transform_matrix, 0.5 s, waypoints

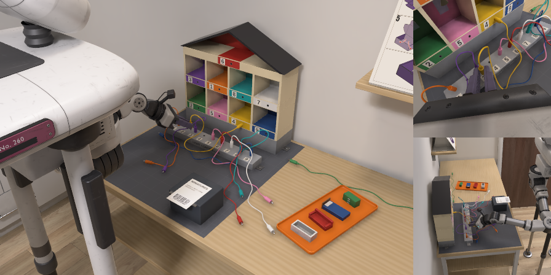R 757 183 79, 71 -40 -58, -49 -87 0, 10. Base. Camera -218 -740 865, 64 55 -53, 64 -77 -2
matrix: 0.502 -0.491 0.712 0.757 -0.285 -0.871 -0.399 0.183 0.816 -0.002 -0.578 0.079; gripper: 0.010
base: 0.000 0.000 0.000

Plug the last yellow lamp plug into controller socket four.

matrix: 0.502 -0.492 0.711 0.784 -0.286 -0.871 -0.400 0.145 0.816 -0.002 -0.578 0.067; gripper: 0.000
